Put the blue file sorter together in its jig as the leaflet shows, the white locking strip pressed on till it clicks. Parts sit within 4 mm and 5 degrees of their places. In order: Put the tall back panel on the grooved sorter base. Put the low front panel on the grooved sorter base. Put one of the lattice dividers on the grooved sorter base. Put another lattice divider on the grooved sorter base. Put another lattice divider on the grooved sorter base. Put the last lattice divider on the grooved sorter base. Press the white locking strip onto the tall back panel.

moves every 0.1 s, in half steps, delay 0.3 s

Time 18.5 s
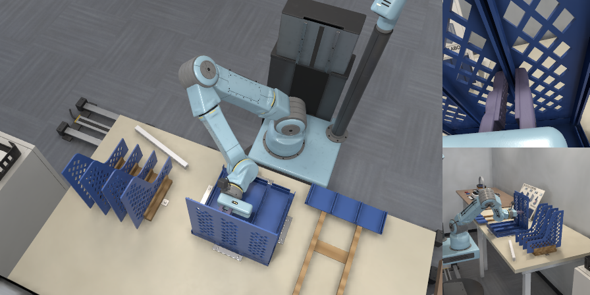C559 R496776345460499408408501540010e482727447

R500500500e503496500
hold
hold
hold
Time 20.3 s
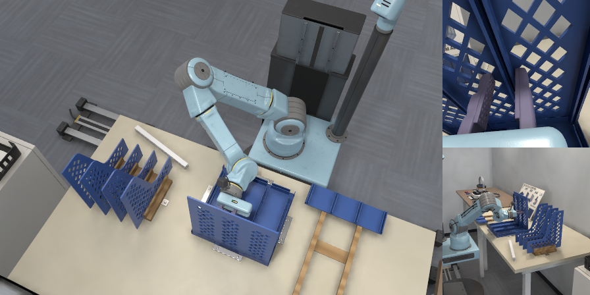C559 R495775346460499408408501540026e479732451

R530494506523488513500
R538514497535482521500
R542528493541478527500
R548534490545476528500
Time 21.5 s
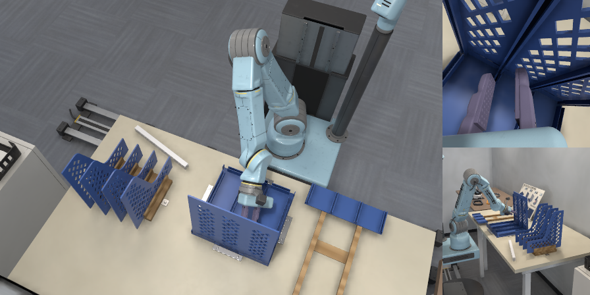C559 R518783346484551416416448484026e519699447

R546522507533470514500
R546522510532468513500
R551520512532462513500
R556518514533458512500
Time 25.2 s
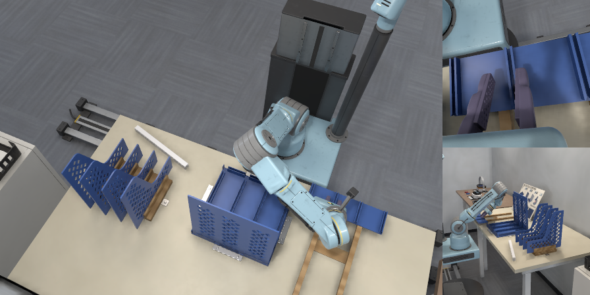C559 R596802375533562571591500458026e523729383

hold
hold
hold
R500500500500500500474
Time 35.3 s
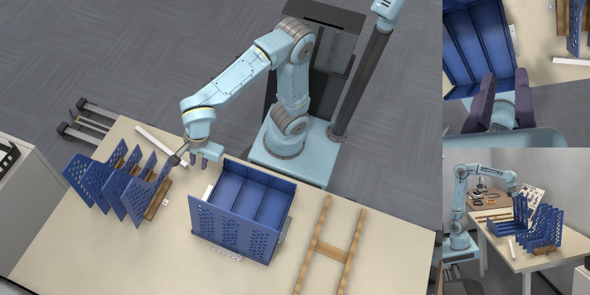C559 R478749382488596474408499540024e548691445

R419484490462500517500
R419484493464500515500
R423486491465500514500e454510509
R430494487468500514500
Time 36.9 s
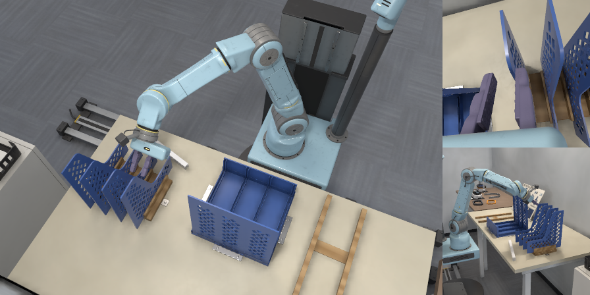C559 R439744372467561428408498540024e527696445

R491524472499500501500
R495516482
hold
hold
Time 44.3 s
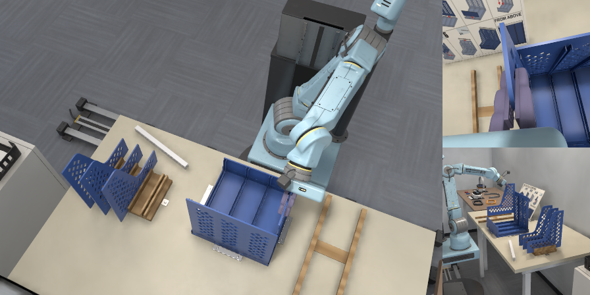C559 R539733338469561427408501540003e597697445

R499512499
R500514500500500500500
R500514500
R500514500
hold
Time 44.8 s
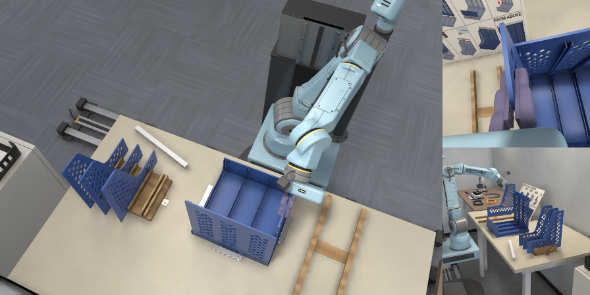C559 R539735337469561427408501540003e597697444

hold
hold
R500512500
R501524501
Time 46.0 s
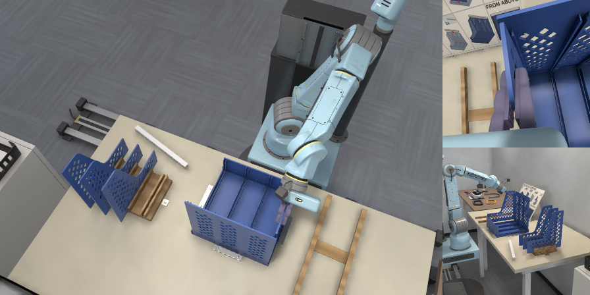C559 R539750337468561427408500540003e593696444

R500508500
hold
hold
R500500500500500500518
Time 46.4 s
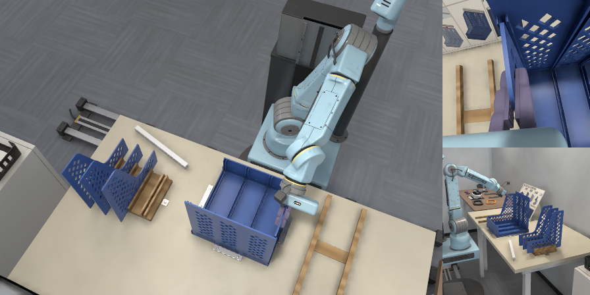C559 R539755338468561427408500540003e589695443

hold
hold
hold
hold
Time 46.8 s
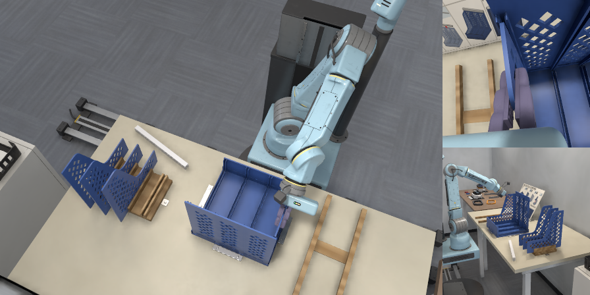C559 R539755338468561427408500540013e589695443

hold
Re489496503
hold
Re485494505
hold
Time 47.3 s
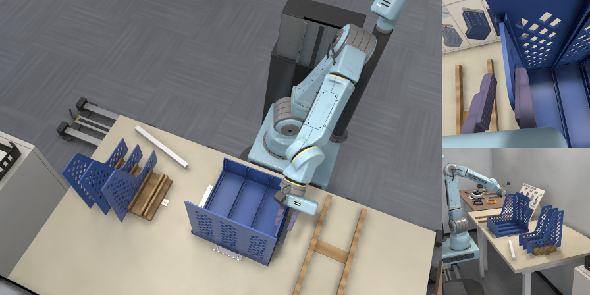C559 R539755338468561427408500540024e589695443

R499500501
R500498506e492498509
R503488520
R508474532
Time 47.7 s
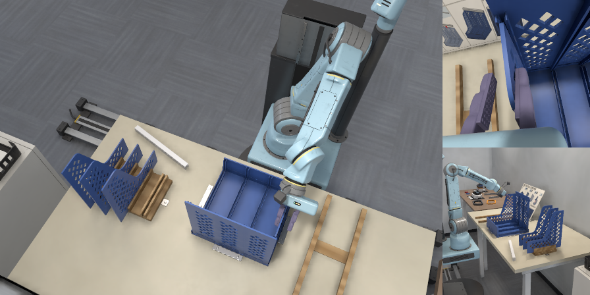C559 R539755338469561427408500540024e586694444

R510462542
R502456548
R473454549503500500500e520506540
R442452542504500498500e502502518
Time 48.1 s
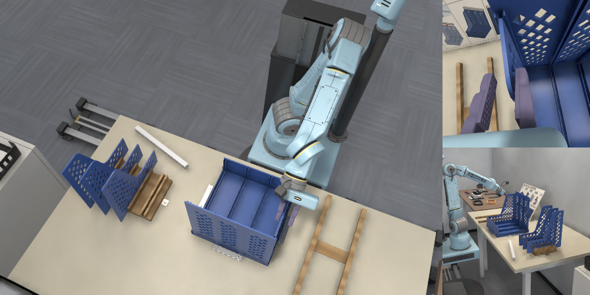C559 R540752342468561427408500540024e587694449

R421452535506500497500
R412452536507500498500
R406456533507500498500
R406462530507500498500
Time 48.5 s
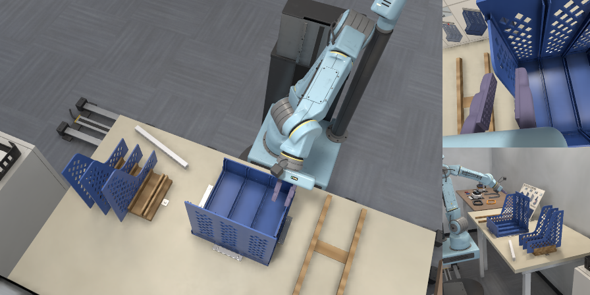C559 R533741353469562428408500539024e589694458

R403470530
R403478530504502498500
R402488526506502497500
R399498523507500498500
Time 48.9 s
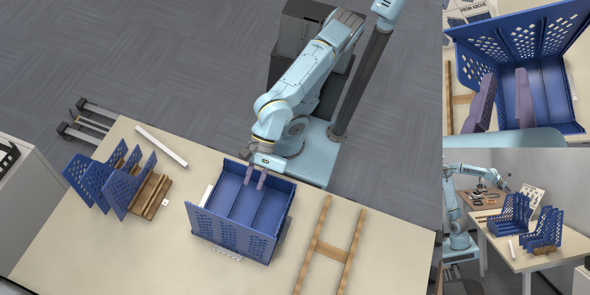C559 R516733359470566431408499539024e582692457

R396510523507500498500
R396516520507500498500
R397520519504500498500
R395520519504500498500
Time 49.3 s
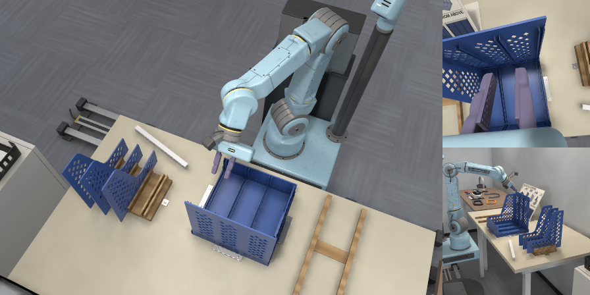C559 R494730365471569434408499539024e569690453

R395516522507500498500
R393514523507500498500
R396512526506500500500
R396508526506500500500
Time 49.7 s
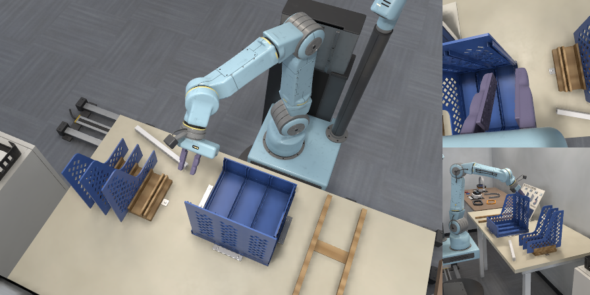C559 R471733370472572437408499539024e552691448

R395504528507500498500
R396504526507500498500
R406510519506500497500
R421516511504502498500
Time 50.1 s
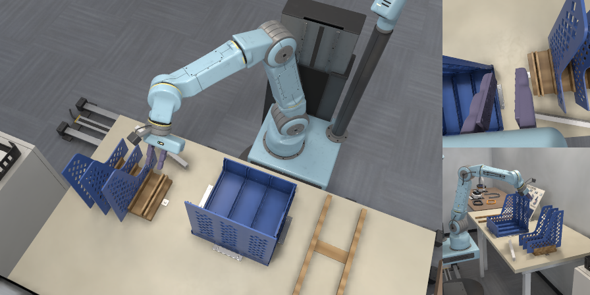C559 R448736375473576440408498539024e533694444

R448522498
R477524487
R493518488
hold
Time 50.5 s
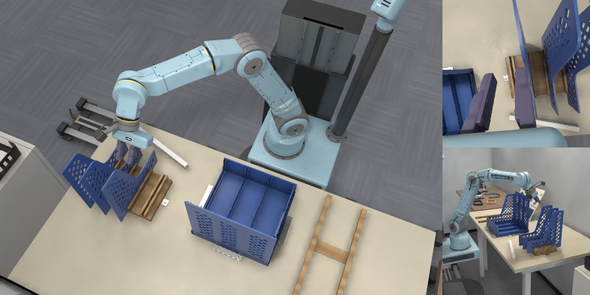C559 R426738380474579444408498539024e513703440

hold
hold
hold
R498514490
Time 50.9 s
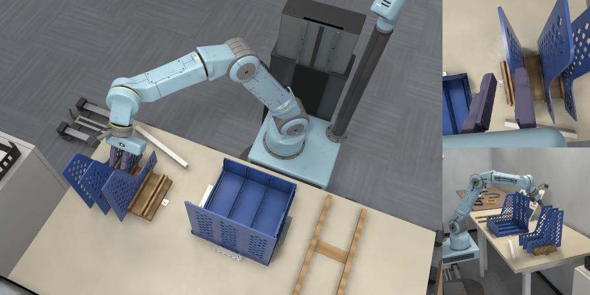C559 R425742378474579444408498539024e512704439

R495528479503500500500
R492540471
R492540471
R493534475
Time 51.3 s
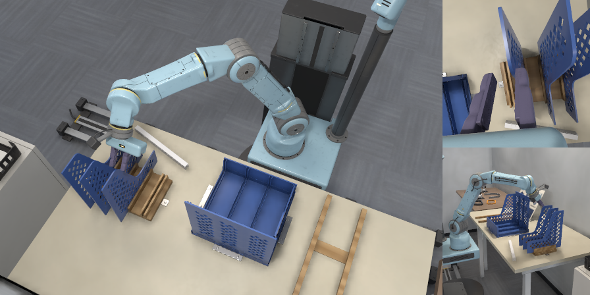C559 R424743376474579444408497539024e512704439

R495524482
R497514492
hold
hold
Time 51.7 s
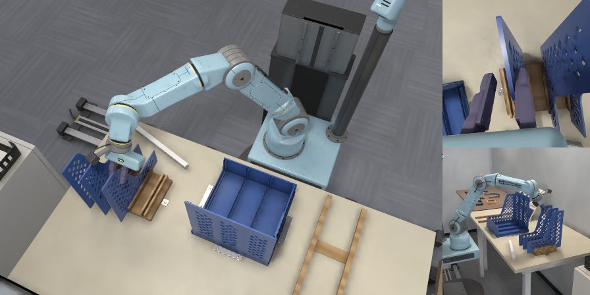C559 R423751370474580445408497539024e509707436

hold
R500500500500500500476
hold
hold
hold
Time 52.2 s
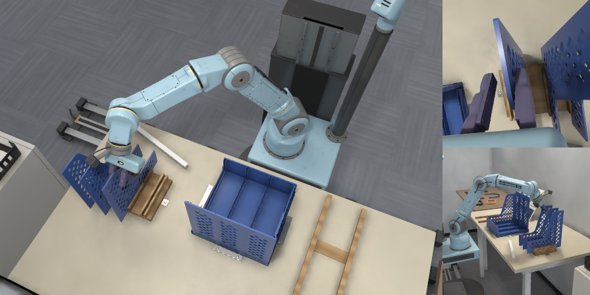C559 R422752370474580445408497539024e508707435

hold
hold
R501498501
R504486507
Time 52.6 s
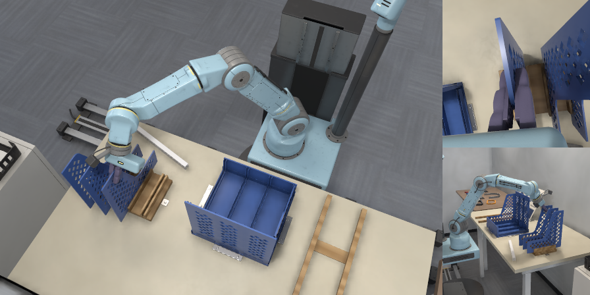C559 R422752370474580445408497539004e508707435

R509470517
R518450531
R531438537
R552436532
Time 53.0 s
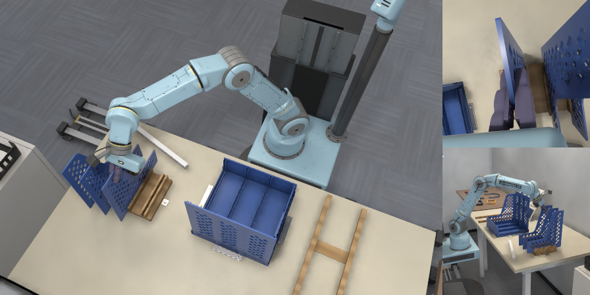C559 R423751370474580445408497539003e508707435

R569442523
R585446517
R595450512
R598454507500500497500
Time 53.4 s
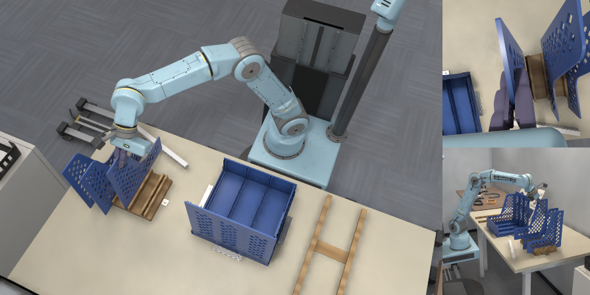C559 R432738378474579445408497539003e521699441

R596452502
R596450497
R595450493
R594452487
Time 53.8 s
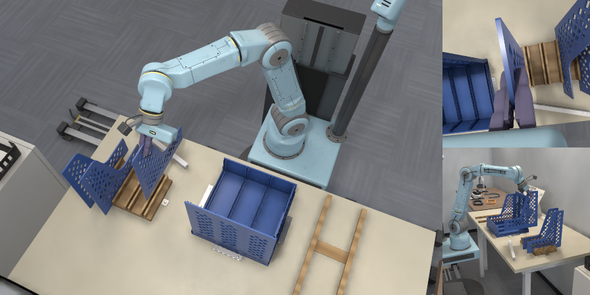C559 R450729380474579445408498540003e535694444

R594450481
R593448474
R588448470499500499500
R587448466
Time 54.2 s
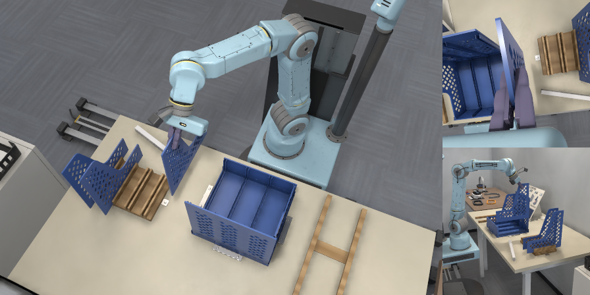C559 R473717378475580445408498539003e555690450

R584450460
R583448452
R579448448
R579448442
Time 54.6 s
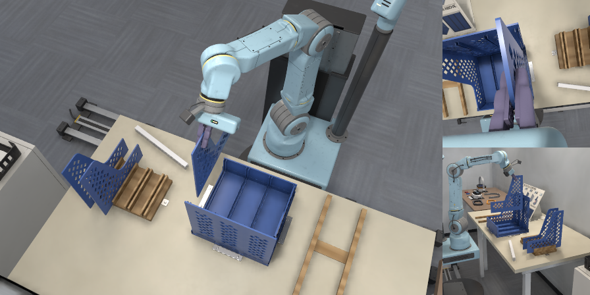C559 R493705371475579445408499540003e562690452

R577452441
R567462440
R556470443
R538486451
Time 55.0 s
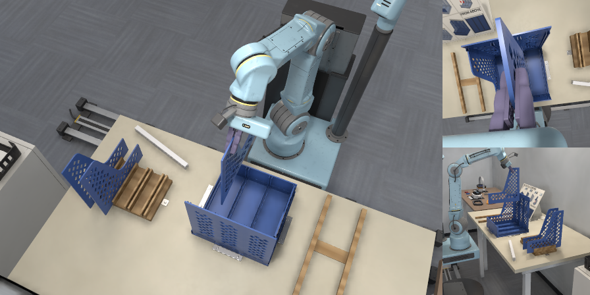C559 R508696361475580445408499540003e562690450

R521498465
R509502481
hold
hold
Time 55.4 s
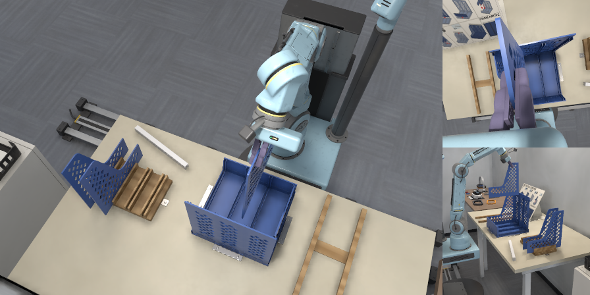C559 R520689349475579445408499540003e556691443

hold
R497502500500500497500
R496504499
R494508497
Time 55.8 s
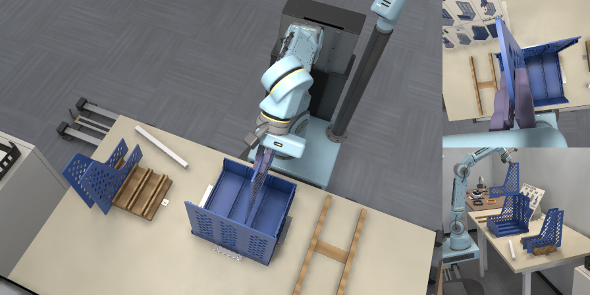C559 R521690347476579444408499539003e555691442

R496510499
R497510500
R500512500
R500512500
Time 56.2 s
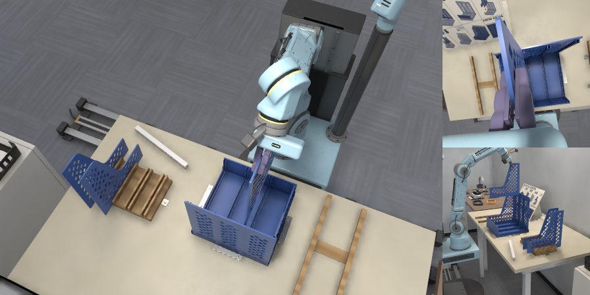C559 R521691347477580444408501539003e554691442

R500510500
R500508500
hold
R501502501
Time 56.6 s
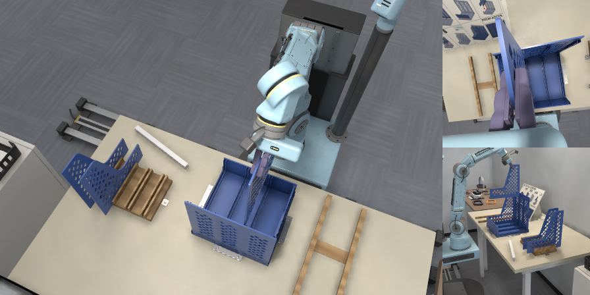C559 R520694346477580444408501539003e555691443

hold
hold
R500518500
R501540501
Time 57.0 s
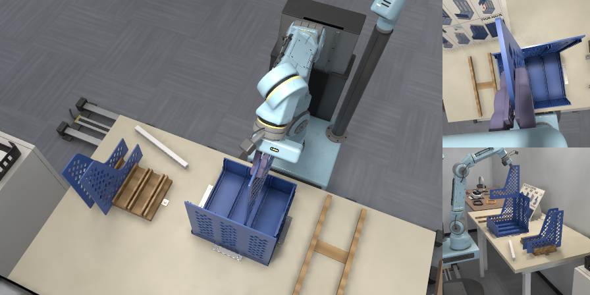C559 R520695347476580444408501539003e556691444

R500568503
R500588503501500499500
R502598504
R502596504e527500515
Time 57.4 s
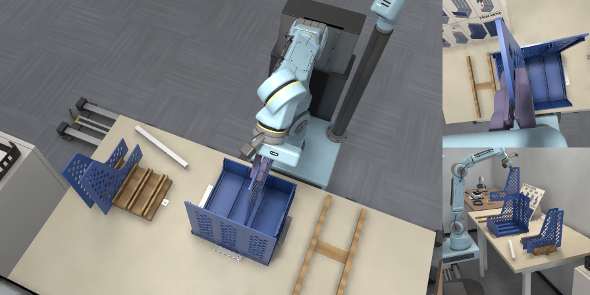C559 R521700346476579444408500539003e558691445

R502592504
R502588504
R502564504
R501536501
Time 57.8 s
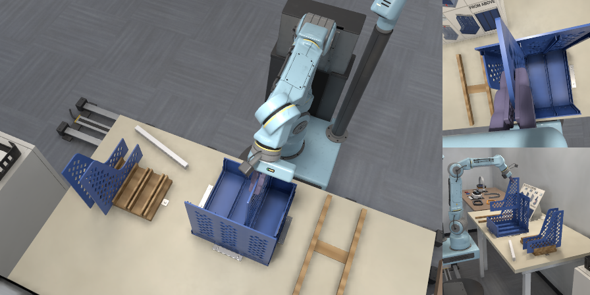C559 R521721347477580444408501540003e563690449

R501516501
hold
hold
hold
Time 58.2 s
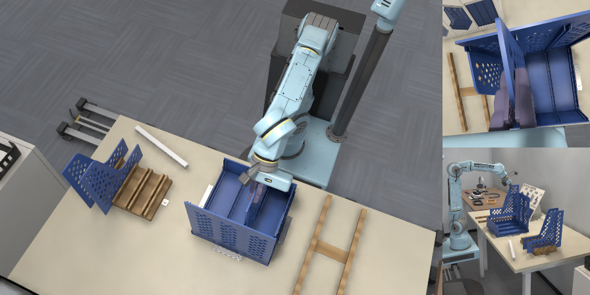C559 R521733347477580444408501539003e565690450

R500504497
R498508496497500500500
R498512496
R499512499
R500514500
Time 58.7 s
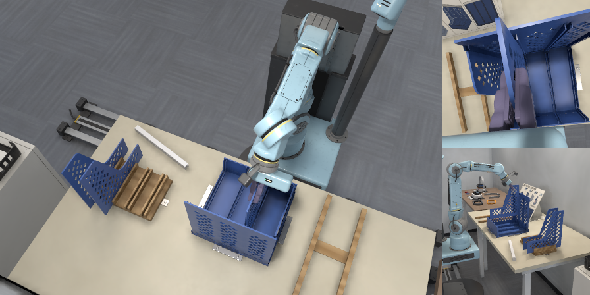C559 R521734347477580445408501540003e565690450

R500514500
hold
hold
R500500500
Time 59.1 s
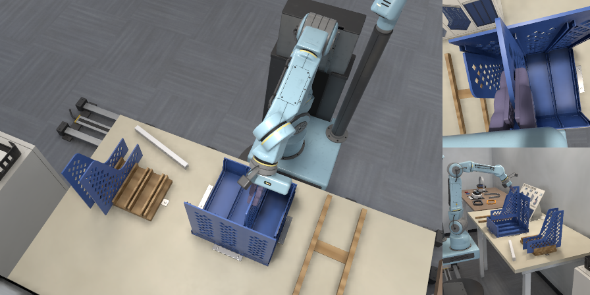C559 R520737347477579444408501539003e564690450

hold
R500502500
R500512500
R501524501
R501538501
R503544500500498500500
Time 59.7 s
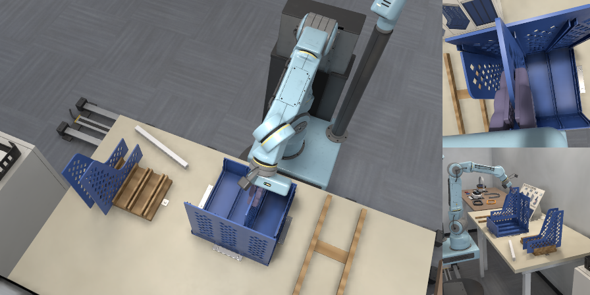C559 R520738347477579444408501539003e564690450

R503548500
R501544501501500499500
R501536501
R501530501
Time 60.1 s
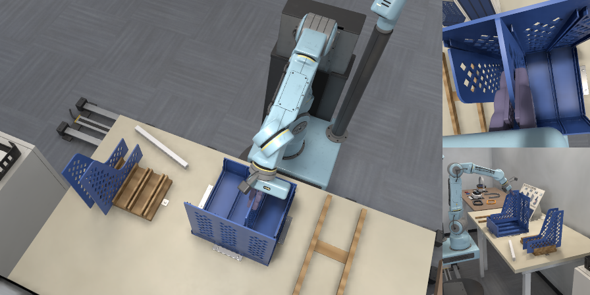C559 R521745347477579444408501539003e564690449

R501522501
R500516500
R500508500
hold
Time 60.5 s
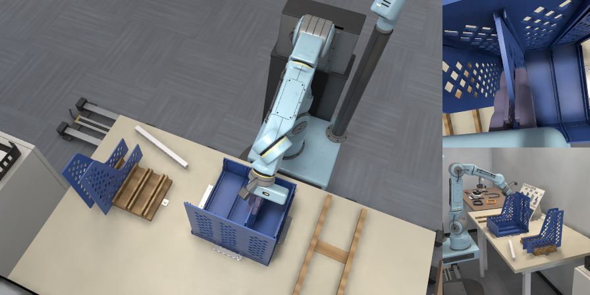C559 R521754347477580444408500539003e562690448

hold
R501500499500500500518
hold
hold
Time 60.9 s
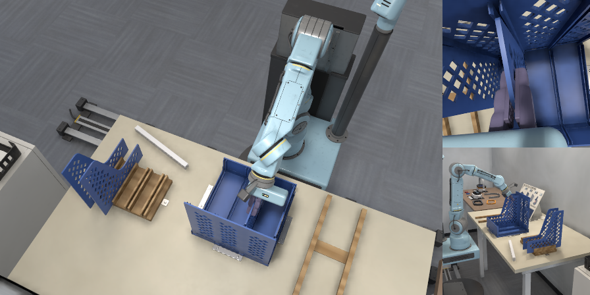C559 R521756347477580444408501539003e561690448

R500500500
hold
R499498501
R500488511
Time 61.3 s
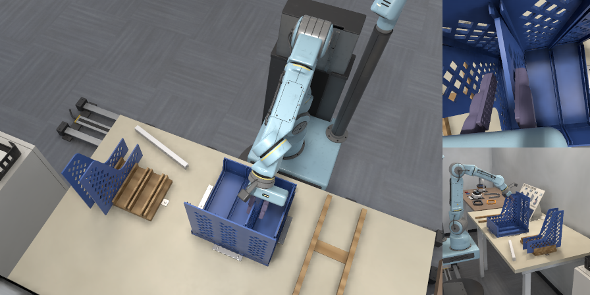C559 R521756347477580444408501539024e561690448

R505470524e540500518
R505452532
R501438537
R486428536499500501500
R464418530496500502500
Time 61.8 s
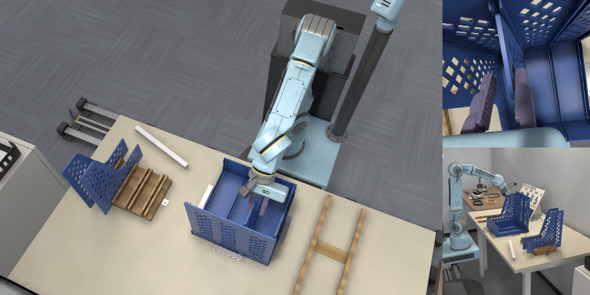C559 R521753350477580444408501539024e565690450

R444420525
R434426523496500502500
R426442527
R419468528496500502500
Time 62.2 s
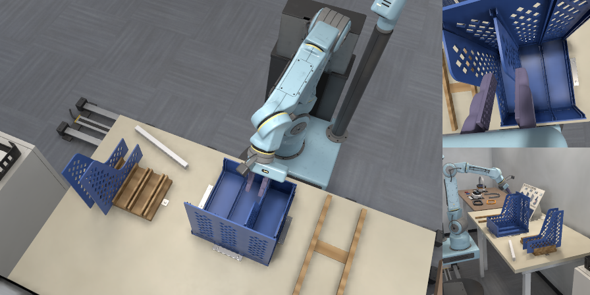C559 R518737357476578443408501539024e573691455

R412496530
R406518533497502500500
R402532534497502500500
R402538534497500503500
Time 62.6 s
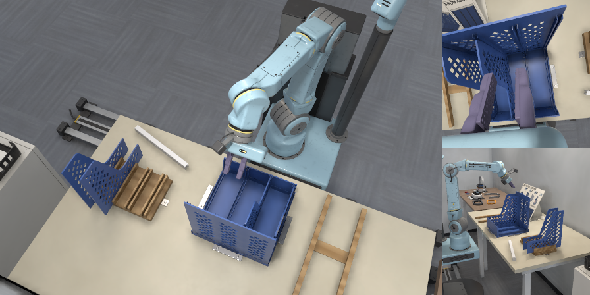C559 R503725363476577440408501539024e569690454

R401538536497500503500
R401538536497500500500
R399534535497500500500
R398528533
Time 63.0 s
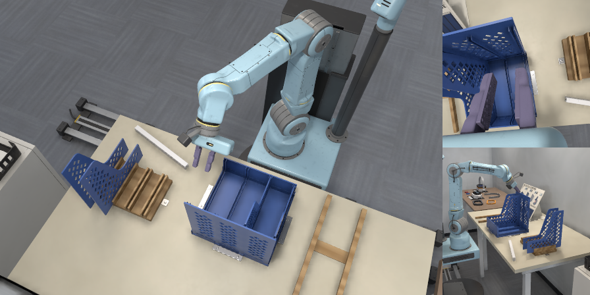C559 R482730370475575439408501539024e559690451

R398520530496500502500
R393516529
R395508528
R392504525496502502500
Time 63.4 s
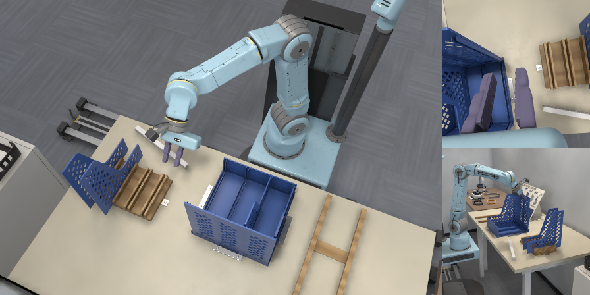C559 R460737378475574438408501539024e544692447

R391498526
R390494524496500502500e405542499
R396496518
R403504513497500503500
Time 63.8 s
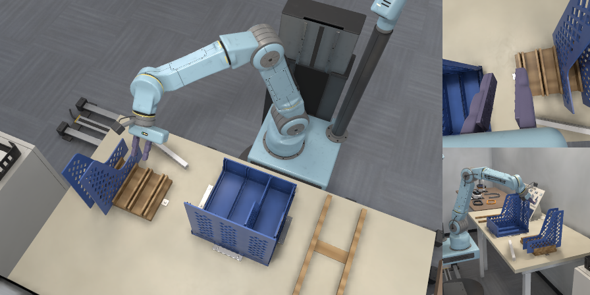C559 R436739384474572436408502539024e526697444

R433512498
R463520484
R485518481
hold
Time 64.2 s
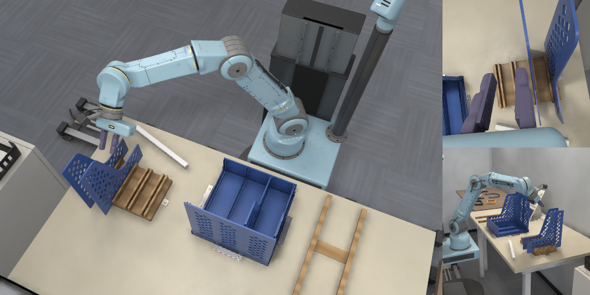C559 R414739388474571435408502539024e506707443

hold
hold
hold
R497512486499502499500
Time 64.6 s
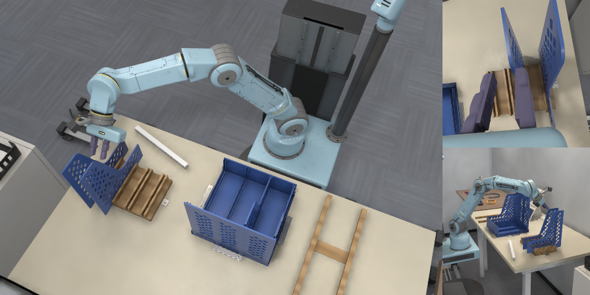C559 R409742386473570434408501539024e501711441

R492526473
R489536465499500499500
R492534465
R493530469
